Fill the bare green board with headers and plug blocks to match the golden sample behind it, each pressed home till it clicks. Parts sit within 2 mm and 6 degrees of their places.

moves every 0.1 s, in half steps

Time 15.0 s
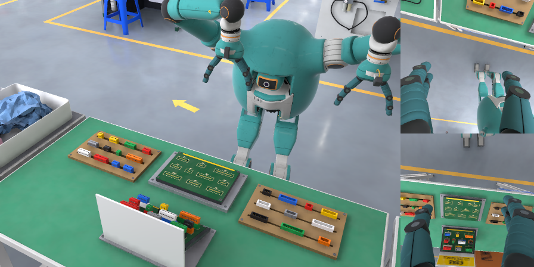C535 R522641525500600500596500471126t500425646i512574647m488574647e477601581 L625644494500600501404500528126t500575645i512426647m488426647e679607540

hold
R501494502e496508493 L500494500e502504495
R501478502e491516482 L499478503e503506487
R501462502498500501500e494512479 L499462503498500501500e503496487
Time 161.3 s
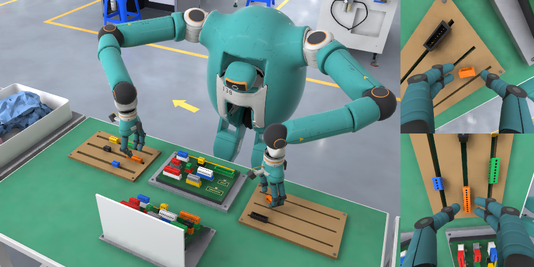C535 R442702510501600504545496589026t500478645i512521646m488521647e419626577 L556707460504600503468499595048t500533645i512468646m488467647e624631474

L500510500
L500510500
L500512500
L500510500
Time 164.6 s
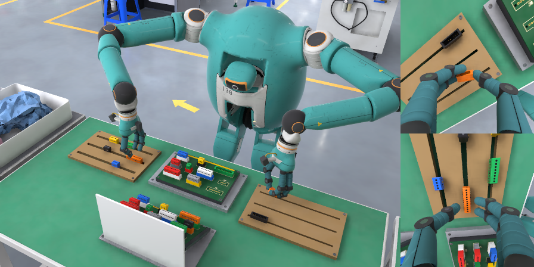C535 R442702510502600504545496589026t500478645i512521646m488521647e419626577 L558700460481597484457506590018t500518644i512490643m488476647e638627479

L530492501479488526500e568478538
L531498500479488526500
L533500499477486525500
L533500499476486523500
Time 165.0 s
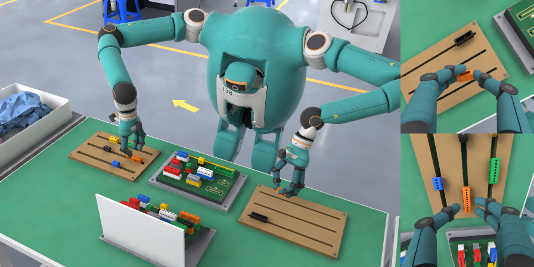C535 R442702510501600504545496589026t500478645i512521646m488521647e419627577 L565699459466587465446512583018t500518644i512490643m488476647e652623488

L534502501476488523500
L533504499476488523500
L533504499476488523500
L530502498475488521500
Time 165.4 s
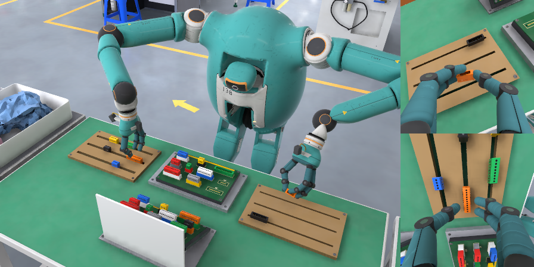C535 R442702510502600504545496589026t500478645i512521646m488521647e419627577 L572699459457573447437517576018t500518644i512490643m488476647e662622497

L530502498472488521500
L529502499472488521500e530528534
L521502501478492518500e530544539
L518502500482492513500e532560547
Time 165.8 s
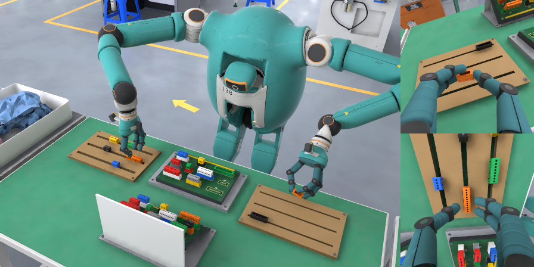C535 R442702510502600504545496589026t500478645i512521646m488521647e419626577 L577699459452556433429520568018t500518644i512490643m488476647e668628505

L520504499485492510500e529562550
L520508499483492511500e527566554
L521512498477490516500e525588572
L522520500473486518500e519610591
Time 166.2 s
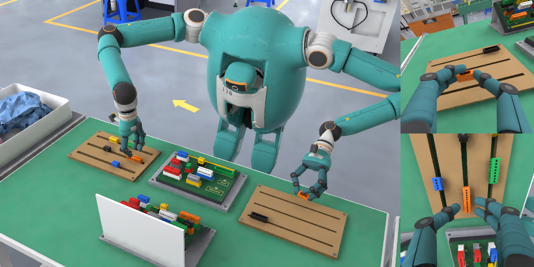C535 R442702510502600504545496589026t500478645i512521646m488521647e419627577 L581701458452540422422522559018t500518644i512490643m488476647e675644518

L516524501472486516500e503620599
L505526502475488512500e488616597
L499526503480492510500e477600588
L498518501484494508500e473578576
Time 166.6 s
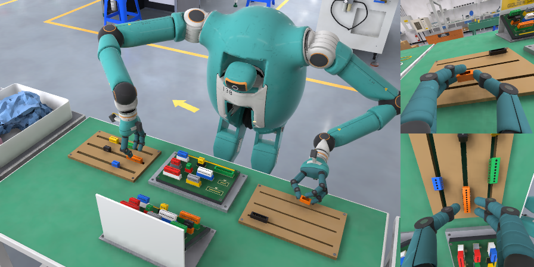C535 R442702510502600504545495589026t500478645i512521646m488521647e419627577 L583706458456522413416524549018t500518644i512490643m488476647e673668538

L500512500489496505500e477554556
L501508502493498504500e481534538
hold
hold
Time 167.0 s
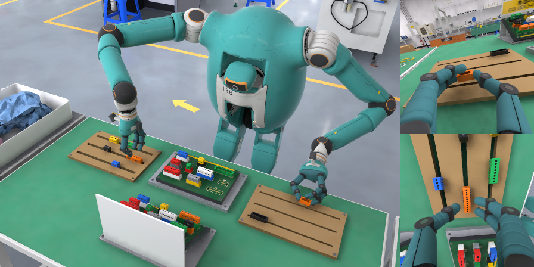C535 R442702510501600504545496589026t500478645i512521646m488521647e419626577 L583707458457517412415524546018t500518644i512490643m488476647e669676547

hold
hold
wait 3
L500502500
L500506500e492512511
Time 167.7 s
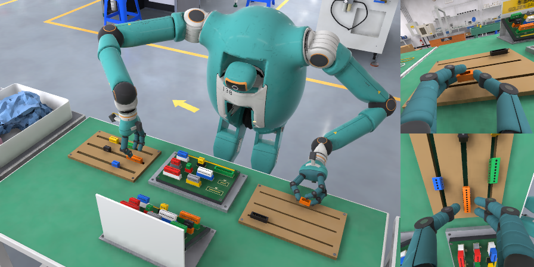C535 R442702510501600504545496589026t500478645i512521646m488521647e419626577 L583707458456517412415524547018t500518644i512490643m488476647e669676547

L500508500e489516519
L500508500e489516519
L500506500e488514517
L500512500e488514517
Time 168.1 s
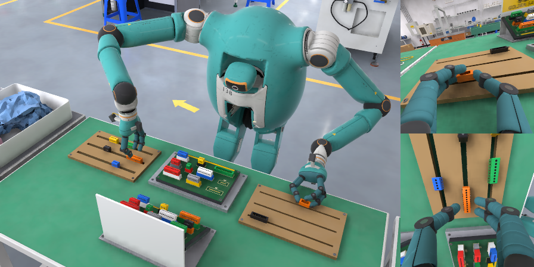C535 R442702510501600504545496589026t500478645i512521646m488521647e419627577 L583709458456517412415524547018t500518644i512490643m488476647e667679551

L500508500e488514517
L500508500e488514517
Le493510513
hold
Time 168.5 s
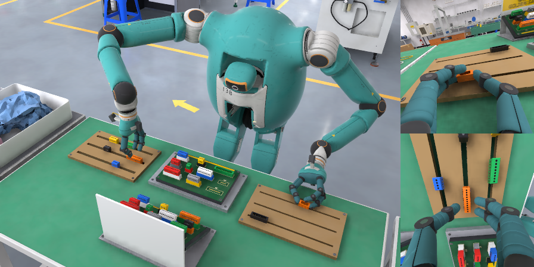C535 R442702510501600504545496589026t500478645i512521646m488521647e419626577 L583710458456517412415524547018t500518644i512490643m488476647e665682554

hold
hold
Lt500492497m500515495
Lt500497499m500505499
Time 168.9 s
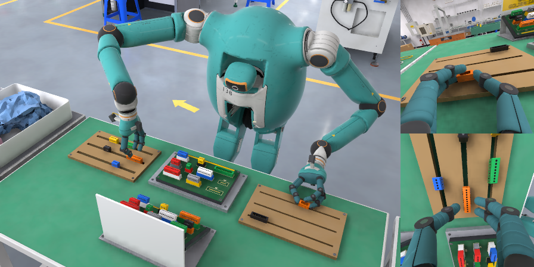C535 R442702510501600504545496589026t500478645i512521646m488521647e419627577 L583710458456517412415524547018t500518644i512490643m488476647e665682555

Lt500501500i500499500m500499500
Lt500502500i500498500m500498500
Lt500503500i500496500m500497500
Lt500504500i500495501m500496500
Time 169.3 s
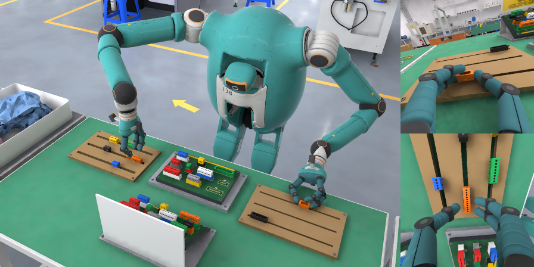C535 R442702510501600504545496589026t500478645i512521646m488521647e419627577 L583710458456517412415524547024t500521645i512488643m488473647e665682554

Lt500512501i500484503m500491500
Li500483503m500494499
Li500485503m500497500
hold
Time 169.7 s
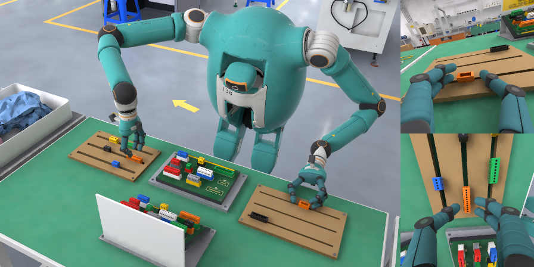C535 R442702510501600504545496589026t500478645i512521646m488521647e419627577 L583710458456517412415524547046t500532646i512471646m488467647e665682554

Li500495501m500501500
Lt500501500
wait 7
L500496500
L500492500e498502505
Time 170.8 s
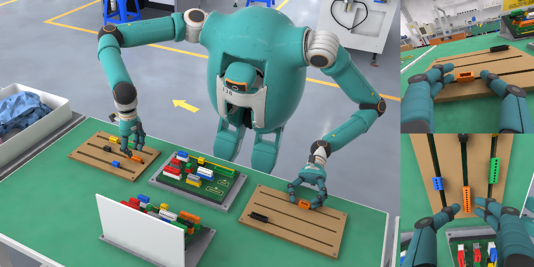C535 R442702510501600504545496589026t500478645i512521646m488521647e419627577 L583710458456517412415524547048t500533646i512468647m488468647e665682554

L500484500e499500507
L501478502e504496503
L500476500e506494499
L500480500e504494498
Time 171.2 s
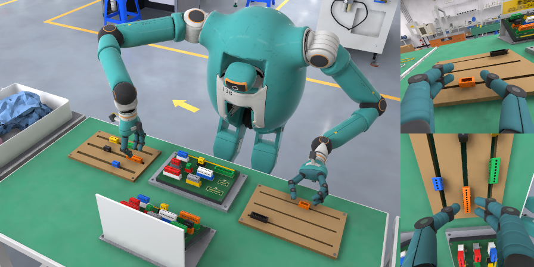C535 R442702510502600504545495589026t500478645i512521646m488521647e419627577 L583706459456517412415524547048t500533646i512468647m488468647e665681555

L502482499e503496501
L501488502e500500504
Le497502504
L499496498
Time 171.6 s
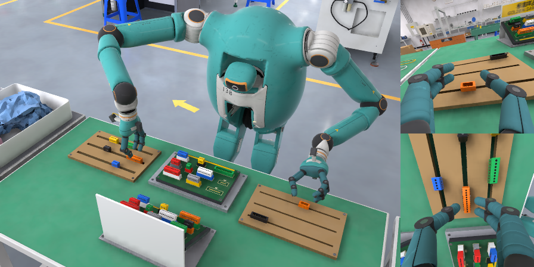C535 R442702510501600504545496589026t500478645i512521646m488521647e419626577 L583703459456517412415524547048t500533646i512468647m488468647e666681556

hold
hold
L500496500502504499500t500496500i500504500m500504500e506492495
L502494499504508498500t500489500i500511500m500511500e517482489
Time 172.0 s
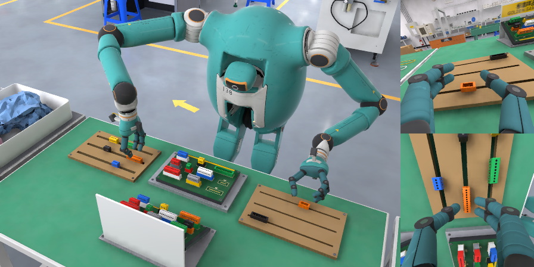C535 R442702510501600504545495589026t500478645i512521646m488521647e419626577 L582703458456518412415524548047t500532646i512469647m488468647e666680555

L502492499507514496500t500495499i500503499m500503499e525472483
L502488499509518496500t500498500i500502500m500502500e530460476
L503484496509524496500t500499500i500501500m500501500e537442462
L503484496510528493500t500492498i500507499m500507499e541424448
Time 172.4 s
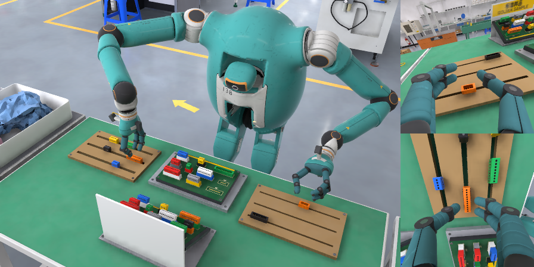C535 R442702510501600504545496589026t500478645i512521646m488521647e419626577 L583700458444524420424523560036t500527645i512474646m488473646e673671549

L505488497512530492500t500497500i500503500m500503500e539414443
L503488496512530492500i500501500m500501500e530416445
L503488496511530490500t500495499i500504499m500504499e521416443
L502490495509532491500t500499500i500502500m500502500
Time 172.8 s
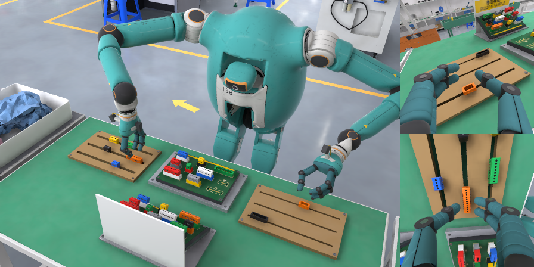C535 R442702510501600504545495589026t500478645i512521646m488521647e419627577 L583698458430535437441522578028t500522645i512478646m488477646e680652537

L502492495508530489500t500496499i500503500m500503500
L500494496510530488500t500502501i500500501m500500501
L501496497508532489500
L501496497507532487500
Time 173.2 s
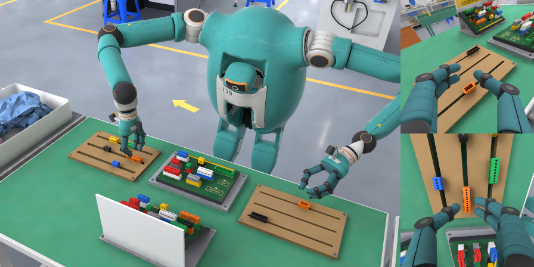C535 R442702510501600504545496589026t500478645i512521646m488521647e419627577 L583697458421544458463520591025t500521645i512479646m488479647e679635524

L498498496506530486500
L498498496504530487500
L500498496504530487500
L500498496504530487500
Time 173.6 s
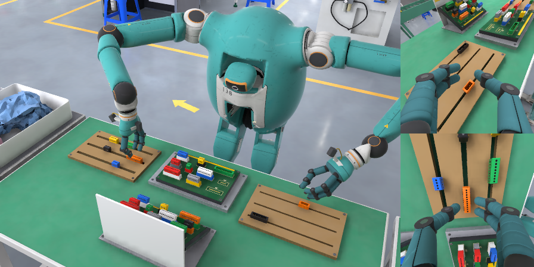C535 R442702510501600504545496589026t500478645i512521646m488521647e419627577 L583696458418554479487519597026t500522645i512479647m488479647e674622513

L500498496503532487500
L499498498502532486500
L499500498502530486500
L498500496502530486500
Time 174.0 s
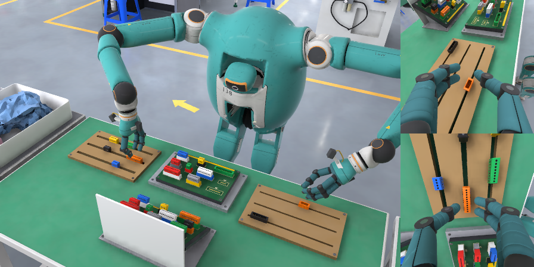C535 R442702510501600504545496589026t500478645i512521646m488521647e419627577 L583696457422562499512517598026t500522645i512479647m488479647e670621507

L496500497499530485500
L496498497497530486500
L497498499497532486500
L499500498497530486500
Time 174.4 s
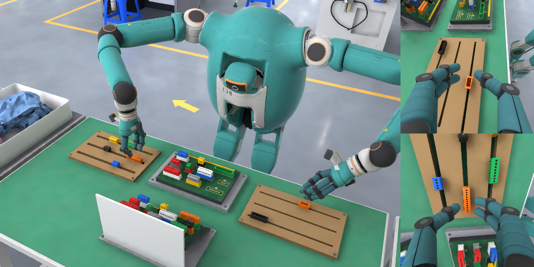C535 R442702510501600504545496589026t500478645i512521646m488521647e419627577 L583696457431571516536515592026t500522645i512479647m488479647e666625501

L498500496496530487500
L496498497495532485500
L497498499493530486500
L497500499494530487500
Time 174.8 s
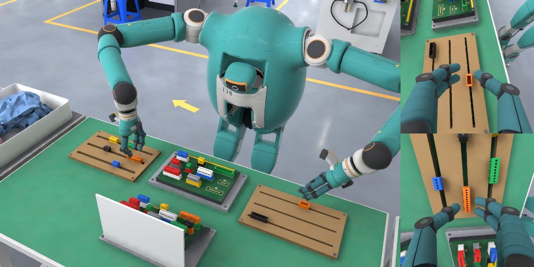C535 R442702510501600504545496589026t500478645i512521646m488521647e419627577 L583696457444578527558514580026t500522645i512479647m488479647e661628496

L497500499494530487500
L497498499492530488500
L497498499490532489500
L497500499490530489500
